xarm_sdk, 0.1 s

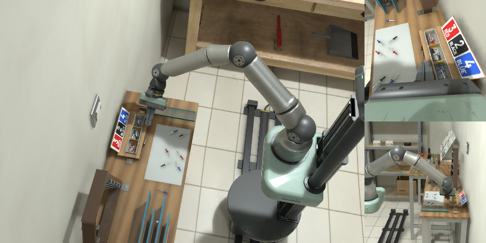R 654 8 59, 10 68 -73, 99 -15 -1, 1. Camera 445 942 1659, 4 -52 -86, -98 -17 6
arm.set_servo_cartesian([654.3, 8.1, 59.4, -179.6, -43.1, 80.9])
arm.set_gripper_position(8)

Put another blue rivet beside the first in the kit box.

arm.set_servo_cartesian([688.1, -3.1, 52.8, -180.1, -43.9, 88.2])
arm.set_gripper_position(2)
